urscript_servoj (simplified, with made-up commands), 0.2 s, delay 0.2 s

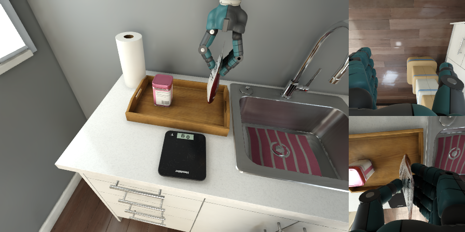R joints -2 96 62 -81 94 -23, 322 -760 215, -3 8 -100, -100 9 4, 17, tips 0 -23 179, 43 20 183, 14 20 183, -14 20 183, -43 20 183. L joints 54 16 64 18 -116 99, 652 241 120, 0 0 -100, 0 -100 0, 156, tips 0 97 180, 43 -93 183, 14 -93 183, -14 -93 183, -43 -93 183. Torso joints 609. Camera 382 -181 510, 11 -69 -71, -98 -18 3
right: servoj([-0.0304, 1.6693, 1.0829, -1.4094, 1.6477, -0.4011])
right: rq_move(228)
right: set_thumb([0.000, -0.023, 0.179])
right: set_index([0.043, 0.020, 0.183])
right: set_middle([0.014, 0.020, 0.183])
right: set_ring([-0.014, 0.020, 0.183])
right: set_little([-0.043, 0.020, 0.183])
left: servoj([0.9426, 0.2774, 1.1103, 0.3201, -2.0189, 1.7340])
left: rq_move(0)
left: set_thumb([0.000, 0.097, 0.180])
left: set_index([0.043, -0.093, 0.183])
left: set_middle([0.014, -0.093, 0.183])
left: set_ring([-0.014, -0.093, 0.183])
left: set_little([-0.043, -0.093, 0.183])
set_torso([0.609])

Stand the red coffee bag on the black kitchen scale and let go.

right: servoj([-0.0632, 1.7510, 1.3320, -1.3073, 1.5965, -0.1639])
right: rq_move(252)
right: set_thumb([0.000, -0.009, 0.174])
right: set_index([0.043, 0.013, 0.180])
right: set_middle([0.014, 0.014, 0.181])
right: set_ring([-0.014, 0.014, 0.181])
right: set_little([-0.043, 0.013, 0.180])
left: servoj([0.9427, 0.2762, 1.1108, 0.3189, -2.0192, 1.7346])
